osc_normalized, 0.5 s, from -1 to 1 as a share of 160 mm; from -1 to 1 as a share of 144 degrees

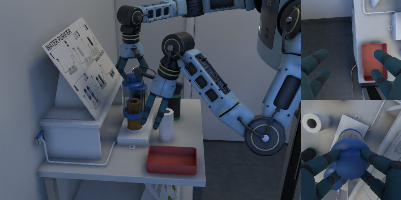R 551 -69 1040, 1 0 -100, 92 40 1, 29, tips 19 -23 130, 19 22 131, -19 21 130, -19 -22 130. L 449 205 1038, 31 -2 -95, -8 -100 0, 70, tips 19 43 131, 19 -43 131, -19 -43 131, -19 43 131. Base. Camera 368 1013 1496, 10 -89 -45, -99 -10 -1

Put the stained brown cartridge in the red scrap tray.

[-0.049, -0.080, 0.563, 0.000, 0.000, 0.000, 0.76, 0.003, 0.013, -0.009, 0.000, -0.013, -0.013, 0.000, -0.013, -0.012, 0.000, 0.013, -0.013, 0.061, -0.187, -0.034, -0.003, -0.002, -0.024, -0.24, 0.000, 0.000, 0.000, 0.000, 0.000, 0.000, 0.000, 0.000, 0.000, 0.000, 0.000, 0.000, 0.000, 0.000, 0.000]
